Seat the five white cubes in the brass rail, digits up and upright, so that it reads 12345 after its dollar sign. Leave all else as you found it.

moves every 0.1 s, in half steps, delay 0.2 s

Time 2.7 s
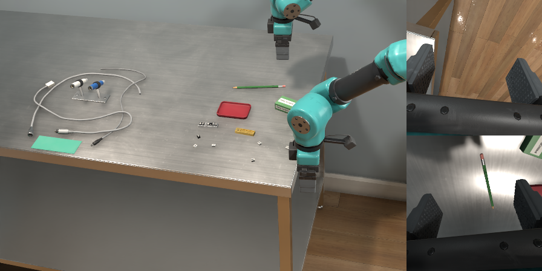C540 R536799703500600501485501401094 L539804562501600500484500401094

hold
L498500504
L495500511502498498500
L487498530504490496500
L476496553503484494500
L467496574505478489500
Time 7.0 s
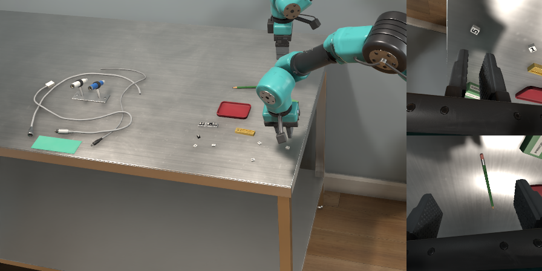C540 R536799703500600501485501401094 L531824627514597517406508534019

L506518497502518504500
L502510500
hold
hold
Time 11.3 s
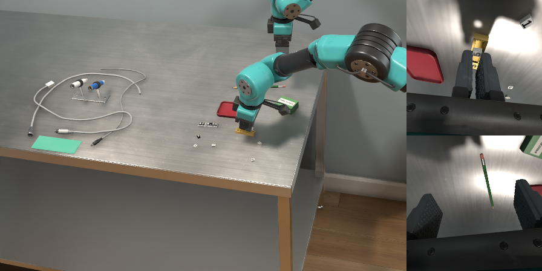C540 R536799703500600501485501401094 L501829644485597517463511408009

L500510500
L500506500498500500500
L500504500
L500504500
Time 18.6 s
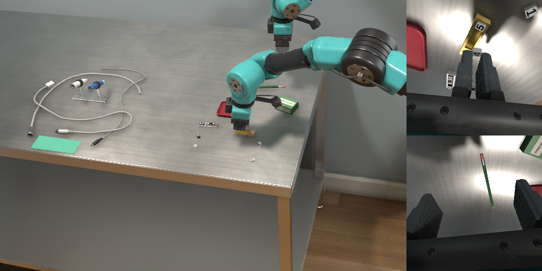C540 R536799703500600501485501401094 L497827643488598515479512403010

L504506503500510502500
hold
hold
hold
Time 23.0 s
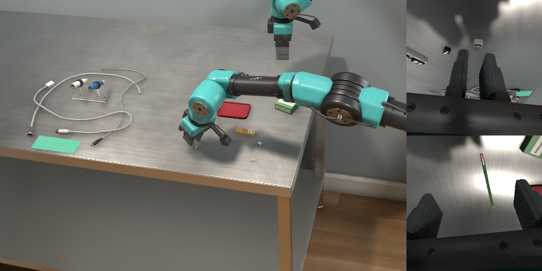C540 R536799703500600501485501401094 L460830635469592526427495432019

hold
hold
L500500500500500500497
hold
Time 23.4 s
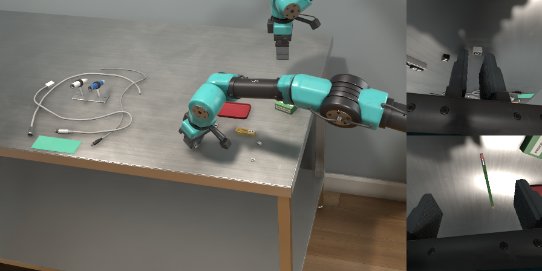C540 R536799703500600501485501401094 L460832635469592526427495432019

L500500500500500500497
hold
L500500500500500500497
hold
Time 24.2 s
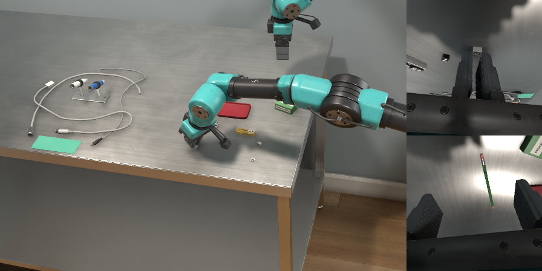C540 R536799703500600501485501401094 L460832635469591526427495432009

L500492500
L502484500
L508474503498498500500
L519470506498494500500
L537474510496488500500
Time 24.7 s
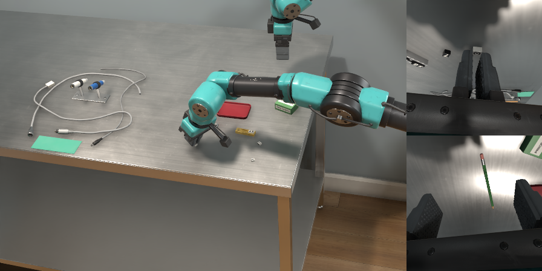C540 R536799703500600501485501401094 L460830635469592526427495432009

L554482514496482500500
L567490518494478501500
L573496520494476503500
L575500521495474505500
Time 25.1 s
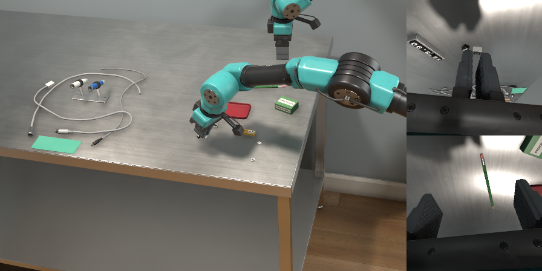C540 R536799703500600501485501401094 L469825637466592520435492425009

L577502521495474505500
L577506521496476504500
L573510520497476504500
L558514515496480504500
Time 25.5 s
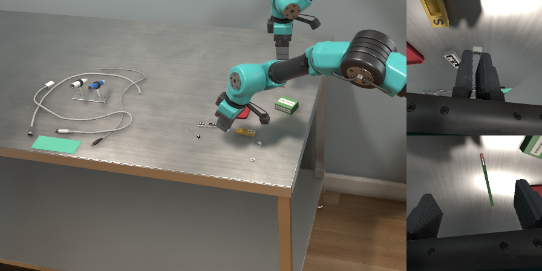C540 R536799703500600501485501401094 L486825642460591509450486414009

L542512511498486502500
L525512505500492500500
L510510503500496500500
hold
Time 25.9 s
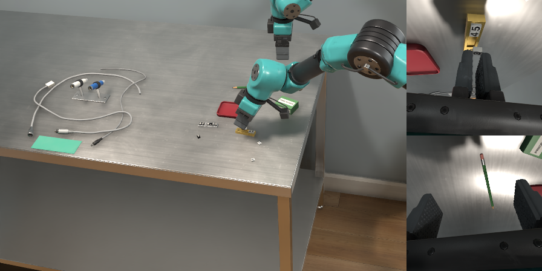C540 R536799703500600501485501401094 L498827645457590501462483409009

hold
hold
L500506498498498502500
L500510498
L500508500
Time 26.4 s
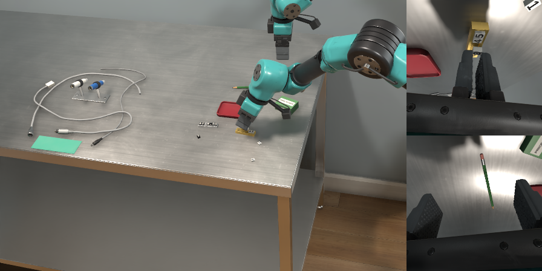C540 R536799703500600501485501401094 L498828645457590501463483409009

L500504500
L502504502
L502502502502500500500
L502502500510500497500
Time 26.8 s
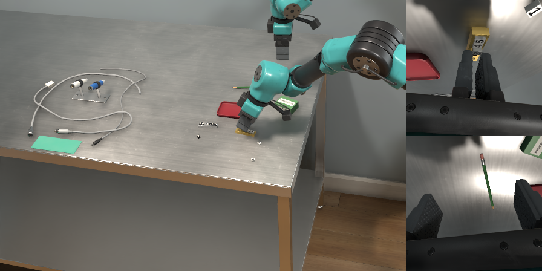C540 R536799703500600501485501401094 L498829645456590500464482408009

L502504498517500492500
L502502498513500494500
L500500500
L500500500502500500500
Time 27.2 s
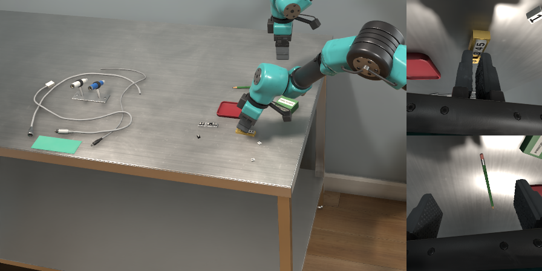C540 R536799703500600501485501401094 L499830645458591506464489407009

hold
hold
hold
L500500500500500500509
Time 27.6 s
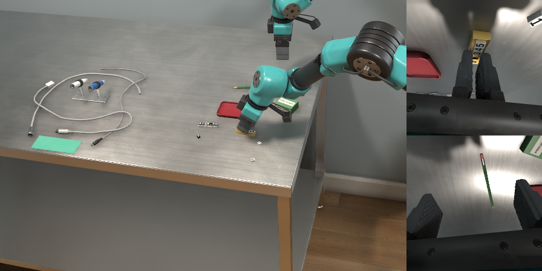C540 R536799703500600501485501401094 L499830645459591508464492407009

hold
hold
hold
hold
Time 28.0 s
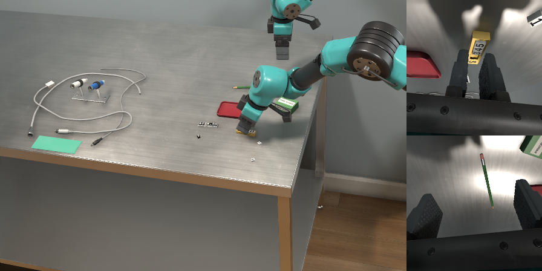C540 R536799703500600501485501401094 L499830645459591508464492407018

hold
L500494500
L500486498500502498500
L501478492498508496500
L504476481495518495500
L506480467493532491500
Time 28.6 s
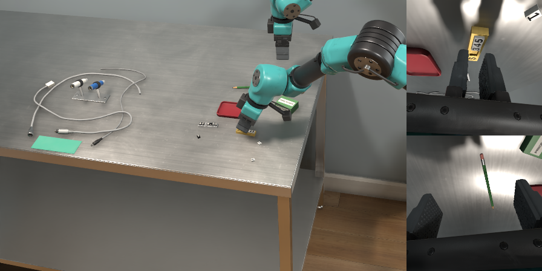C540 R536799703500600501485501401094 L499828644460591509462492408018

L507488455488542487500
L508494449488548487500
L510502448492552487500
L510506444492554487500
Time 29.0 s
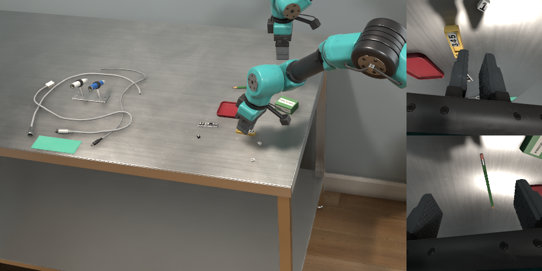C540 R536799703500600501485501401094 L500824637470595512440490421018

L510510444494556487500
L509516441496558486500
L508518449499552488500
L507518461499540490500
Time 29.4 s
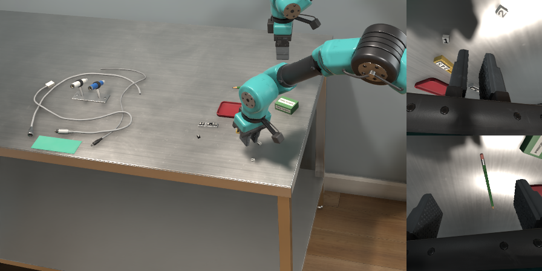C540 R536799703500600501485501401094 L502826624485597518412495453018

L505516475499524494500
L503512490500510498500
L500506498
hold
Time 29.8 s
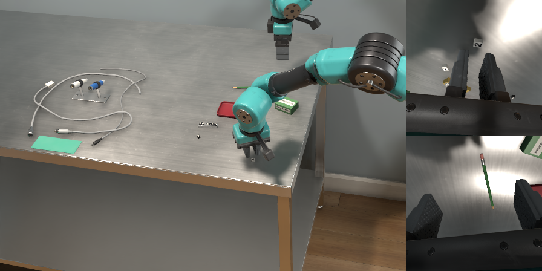C540 R536799703500600501485501401094 L504830617496598520403501476018

hold
L500506498
L500510498
L500512500
L500508500
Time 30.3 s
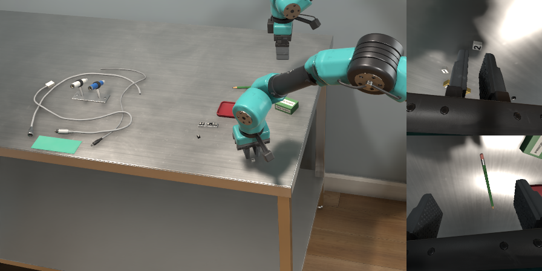C540 R536799703500600501485501401094 L504831617496598520403501477018

hold
hold
L500500500500502500497
hold
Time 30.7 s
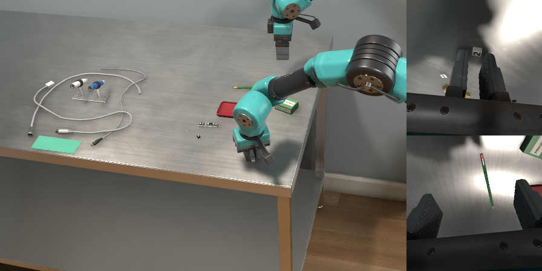C540 R536799703500600501485501401094 L504833616496598520403501477018

hold
L500500500500500500497
hold
L500500500500500500497
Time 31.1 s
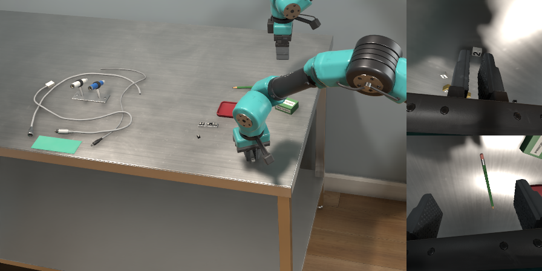C540 R536799703500600501485501401094 L504833616496598520403501477015

hold
L500500500500500500497
hold
hold
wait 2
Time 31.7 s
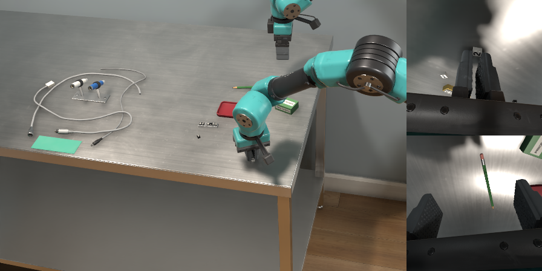C540 R536799703500600501485501401094 L504833616496598520403501477009

L500494500
L498484504500496500500
L496474515502486500500
L491470529502472498500
L486474554502448496500
L483482575503430494500
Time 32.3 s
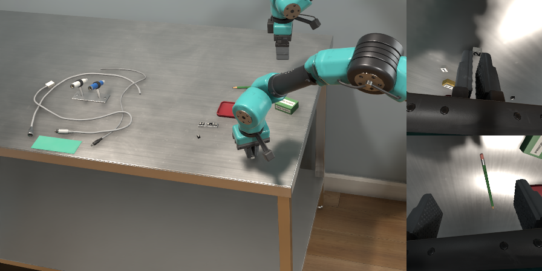C540 R536799703500600501485501401094 L503829618495598520404501473009

L480492583507422493500
L480504585507420493500
L483512575507430495500
L485516558508444497500
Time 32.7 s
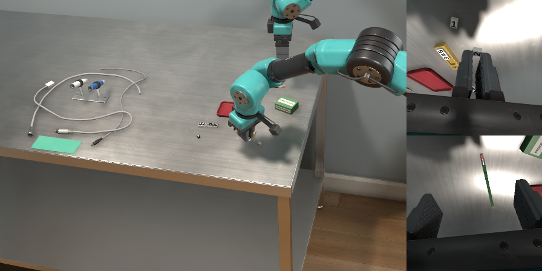C540 R536799703500600501485501401094 L500825633490598519428506431009

L490514533506466497500
L496512515502486500500
L498506504500496500500
hold
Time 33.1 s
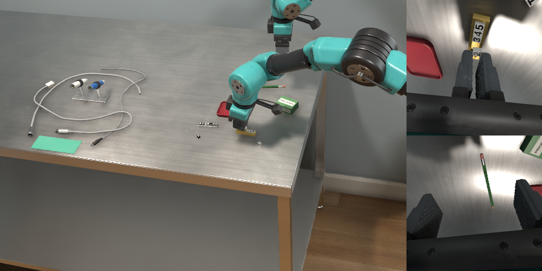C540 R536799703500600501485501401094 L497828645486597518462511408009

hold
hold
L500504500
L502508500498498500500
L502508498
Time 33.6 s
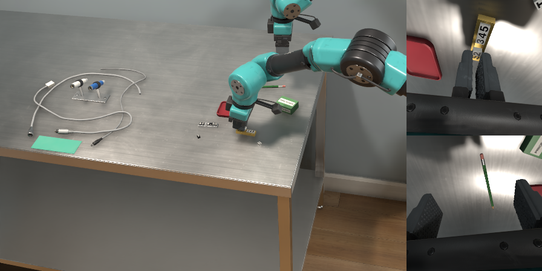C540 R536799703500600501485501401094 L496829646485597517464511407009

L500506498
hold
L500502498498500502500
L502502498491500505500
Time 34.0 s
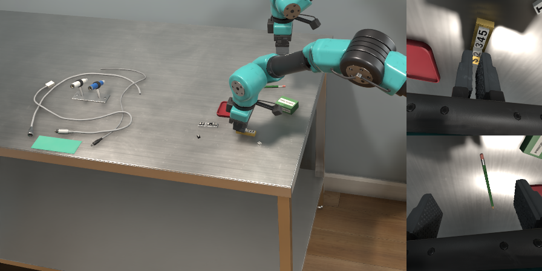C540 R536799703500600501485501401094 L497831645485598516465510407009

L504504500483500506500
L502504502487500506500
L500500502494500503500
L500500500
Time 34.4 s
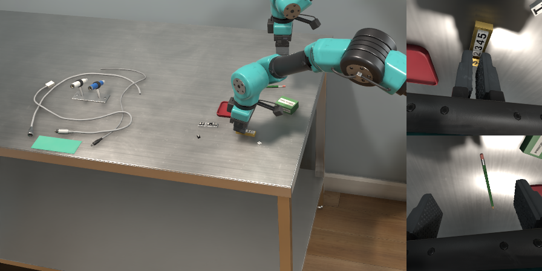C540 R536799703500600501485501401094 L497831645482598510464503407009

hold
hold
L500500500500500500509
hold
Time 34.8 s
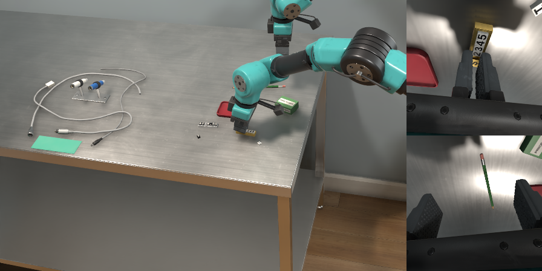C540 R536799703500600501485501401094 L497831645481598507464500407009

hold
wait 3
L500494500
L502488500500504500500
L504480498498514498500
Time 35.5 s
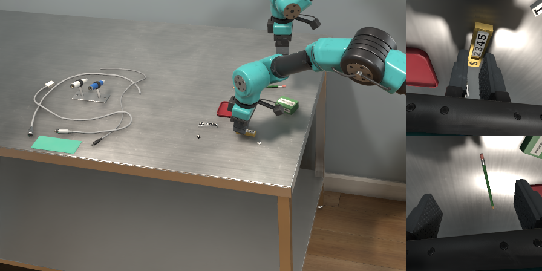C540 R536799703500600501485501401094 L497831645481598507464500407018

L507478493496526497500
L515480488491550495500
L520486485489572493500
L522492483491584493500
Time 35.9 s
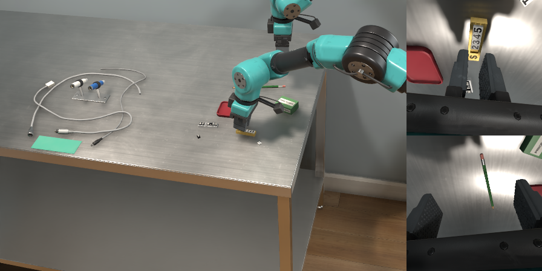C540 R536799703500600501485501401094 L498827645483598508454499411018

L522498481493588493500
L522502483497588492500
L524502483499592492500
L526500481501592494500
